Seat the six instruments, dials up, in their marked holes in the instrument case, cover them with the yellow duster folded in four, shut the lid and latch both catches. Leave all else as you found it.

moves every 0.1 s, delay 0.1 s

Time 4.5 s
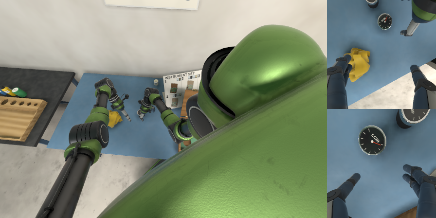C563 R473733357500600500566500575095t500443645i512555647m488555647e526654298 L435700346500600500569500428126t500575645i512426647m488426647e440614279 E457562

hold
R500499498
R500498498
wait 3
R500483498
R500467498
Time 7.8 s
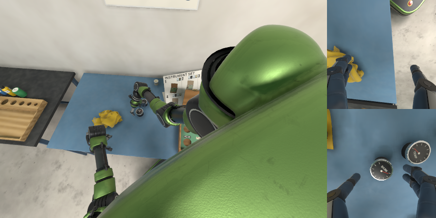C563 R454733369500600500566500576095t500443645i512555647m488555647e511645316 L405719290488598518464512408126t500575645i512426647m488426647e451655219 E457562

L489485433490528504500
L489483433490529505500
L492480434490530507500
L495478435490530509500
L500476435491530510500
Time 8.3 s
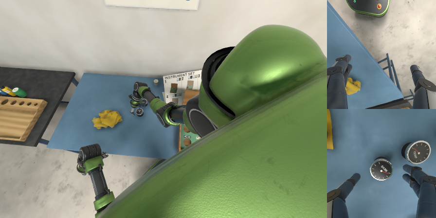C563 R454733369500600500566500576095t500443645i512555647m488555647e511645316 L401713262488599509430498429126t500575645i512426647m488426647e460656196 E457562

L504474436491529510500
L508473436492528509500
L510472439492526509500
L511475446493522508500
L510480458495517506500
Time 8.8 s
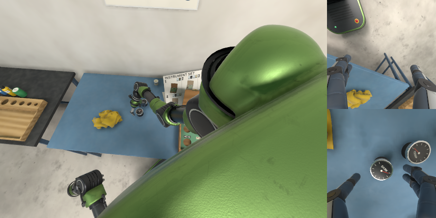C563 R454733369500600500566500576095t500443645i512555647m488555647e511645316 L402702237478597504409481464126t500575645i512426647m488426647e477649172 E457562

L507487473497510504500
hold
L501498495499502501500
hold
hold
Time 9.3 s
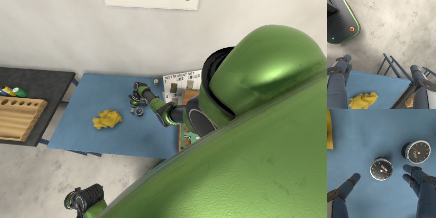C563 R454733369500600500566500576095t500443645i512555647m488555647e511645317 L404698228474597503406476476126t500575645i512426647m488426647e488641162 E457562

hold
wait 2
R501499499 L501499499
L501499499
hold
hold
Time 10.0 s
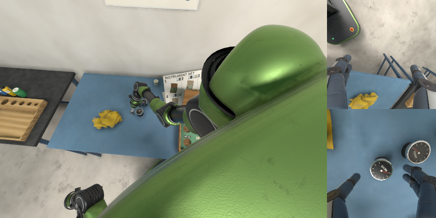C563 R454733369500600500566500576095t500443645i512555647m488555647e511645316 L404698228474597503406476476126t500575645i512426647m488426647e488641162 E457562

R502504497t500505500i500495500m500495500 L501500499
R502510496
R502515496t500505500i500495500m500495500
R501517498t500505500i500495500m500495500
R501515498t500505500i500495500m500495500
R500512499t500505500i500495500m500495500
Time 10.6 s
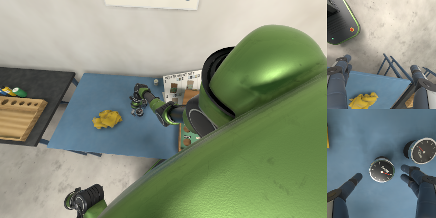C563 R454738368500600500566500576083t500449645i512549647m488549646e510644318 L404698228474597503406476476126t500575645i512426647m488426647e488641162 E457562

Rt500505500i500495500m500495500
R500503499t500505500i500495500m500495500
Rt500505500i500495500m500495500
Rt500505500i500495500m500495500
R501499499t500505500i500495500m500495500
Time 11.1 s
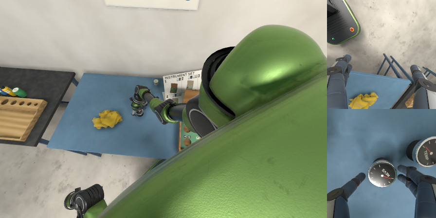C563 R454741368500600500566500576069t500456645i512542646m488542646e509643319 L405698228474597503406476476126t500575645i512426647m488426647e488641162 E457562

Rt500505500i500495500m500495500
Rt500505500i500495500m500495500
Rt500505500i500495500m500495500
Rt500505500i500501500m500495500
Rt500499500i500501500m500495500
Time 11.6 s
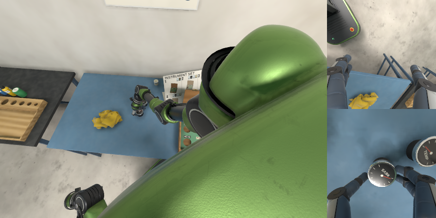C563 R454741368500600500566500576057t500463645i512538647m488536647e509643319 L405698228474597503406476476126t500575645i512426647m488426647e488641162 E457562

R500495499t500505499i500495499
R500487499t500516497i500486498m500488498
R500472499t500527493i500479496m500481496
R501453498t500528492i500478496m500480495
R502447486501497500500t500528491i500476495m500478494
R505454466500492500500
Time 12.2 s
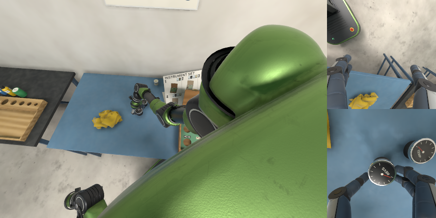C563 R454731368500600500566500576053t500466645i512537646m488534647e513647312 L405698228474597503406476476126t500575645i512426647m488426647e488641162 E457562

R507468447500488500500t500527492
R509478435500486500500
R509483431500485500500
R509485429499485499500
R509486429499485499500
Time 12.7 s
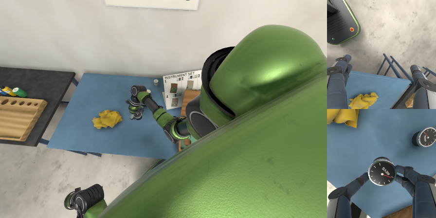C563 R457719346499600501552499586052t500466645i512537646m488534646e524654294 L404698228474597503406476476126t500575645i512426647m488426647e488641162 E457562

R509487429499484500500
R509487429499484500500
R509487429499484500500
R509486429500485500500
R509486429500485500500
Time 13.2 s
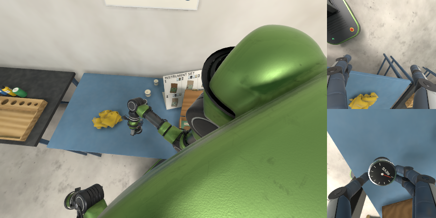C563 R460714320500600501533499594052t500466645i512537646m488534646e533656282 L404698228474597503406476476126t500575645i512426647m488426647e488641162 E457562

R509486429499485500500
R509487430499485500500
R508487430499484500500
R508487430499484500500
R508487429499484500500
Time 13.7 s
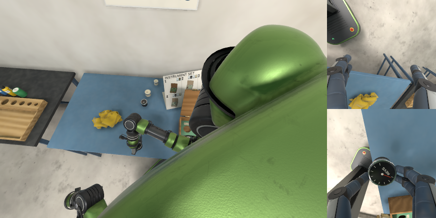C563 R464708288500600501510499600052t500466645i512537646m488534646e547656276 L404698228474597503406476476126t500575645i512426647m488426647e488641163 E457562

R509487429499485500500
R508488434498486500500
R507489444498488500500
R505492460498491500500
R502495477
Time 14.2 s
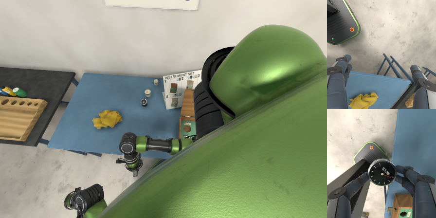C563 R467703262500600501489499599052t500466645i512537646m488534646e551655280 L404698228474597503406476476126t500575645i512426647m488426647e488641163 E457562

hold
hold
hold
hold
hold
hold
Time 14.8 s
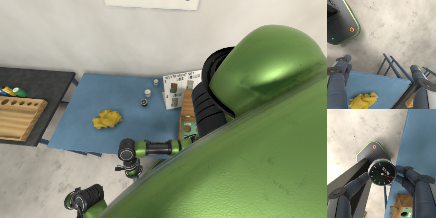C563 R467702258500600500487500599052t500466645i512537646m488534646e550655281 L404698228474597503406476476126t500575645i512426647m488426647e488641163 E457562

R500500501
hold
R500500501
R500500500
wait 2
B500499498
B501496490
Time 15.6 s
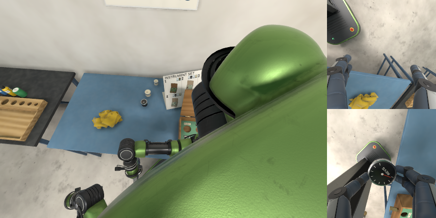C563 R467703258500600500487500599052t500466645i512537646m488534646e550655281 L404698228474597503406476476126t500575645i512426647m488426647e488641163 E457562

B502491479
B503486468
B504481458
B504477449
B504473441
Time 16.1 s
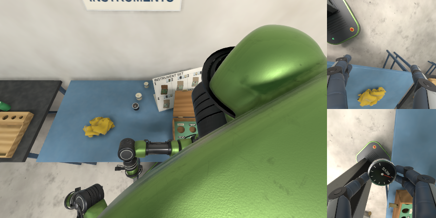C563 R467703258500600500487500599052t500466645i512537646m488534646e549655281 L405698229474597503406476476126t500575645i512426647m488426647e489641162 E457562

B505470434
B505468428
B505466424
B505465422
B506465421
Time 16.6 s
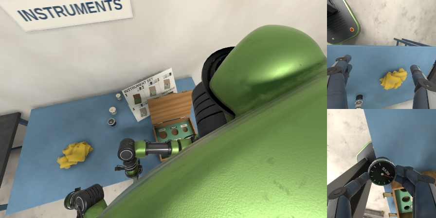C563 R467703258500600500487500599052t500466645i512537646m488534646e548655280 L405698228474597503406476476126t500575645i512426647m488426647e489641161 E457562

B505465421
B505466424
B505468428
B505470433
B504473439
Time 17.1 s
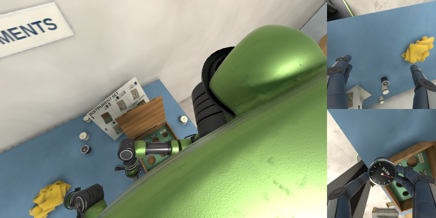C563 R467703257500600500487500599052t500466645i512537646m488534646e550655280 L404698228474597503406476476126t500575645i512426647m488426647e488641162 E457562

B504477448
B504481457
B503485467
B502490477
B501495488
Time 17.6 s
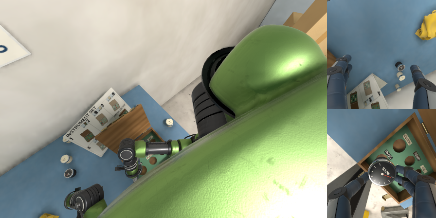C563 R467703257500600500487500599052t500466645i512537646m488534646e550655280 L404698228474597503406475476126t500575645i512426647m488426647e487641162 E457562

R499499498501500500500
hold
hold
hold
hold
